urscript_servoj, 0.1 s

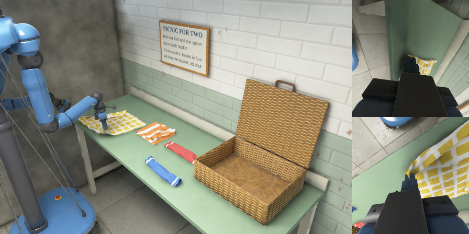R joints -6 -6 113 0 -102 -154, 411 -181 895, 9 0 -100, 33 94 3, 2. L joints -7 -34 121 -2 -45 92, 369 188 883, 66 -5 -75, 74 -6 67, 2. Torso joints 762. Base. Camera -262 -1644 1772, 58 66 -47, 74 -67 -3
servoj([-0.1086, -0.1065, 1.9703, -0.0082, -1.7748, -2.6933]) # right
rq_move(250) # right
servoj([-0.1136, -0.5962, 2.1069, -0.0321, -0.7817, 1.6133]) # left
rq_move(250) # left
set_torso([0.762])
set_base([0.000, 0.000, 0.0000])

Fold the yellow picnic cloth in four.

servoj([-0.1069, -0.0887, 2.0180, -0.0167, -1.7946, -2.7069]) # right
rq_move(246) # right
servoj([-0.1164, -0.5481, 2.1628, -0.0366, -0.9011, 1.6232]) # left
rq_move(246) # left
set_base([0.000, 0.000, 0.0001])
